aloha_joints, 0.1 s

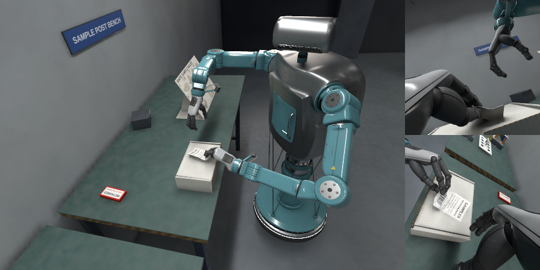R joints 103 34 -86 100 81 -75 32, 524 -104 978, -20 -13 -97, 80 55 -24, 68, tips 15 6 125, 21 88 125, 4 88 125. L joints 48 48 -72 107 92 20 -18, 527 57 904, 44 -75 -50, -60 17 -78, 0, tips 15 -43 124, 21 -53 126, 4 -53 125. Torso joints 255. Base. Camera 677 800 1604, -14 -78 -61, -96 25 -10
[0.836, 0.836, -1.254, 1.872, 1.610, 0.349, -0.312, 0.00, 0.015, -0.043, 0.124, 0.021, -0.053, 0.126, 0.004, -0.053, 0.125, 1.790, 0.602, -1.507, 1.738, 1.415, -1.308, 0.560, 0.70, 0.015, 0.006, 0.125, 0.021, 0.088, 0.125, 0.004, 0.088, 0.125, 0.255, 0.000, 0.000, 0.000]

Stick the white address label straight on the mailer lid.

[0.837, 0.837, -1.254, 1.872, 1.613, 0.347, -0.314, 0.00, 0.015, -0.049, 0.122, 0.021, -0.048, 0.124, 0.004, -0.052, 0.125, 1.787, 0.595, -1.509, 1.730, 1.411, -1.305, 0.560, 0.71, 0.015, 0.006, 0.125, 0.021, 0.088, 0.125, 0.004, 0.088, 0.125, 0.255, 0.000, 0.000, 0.000]
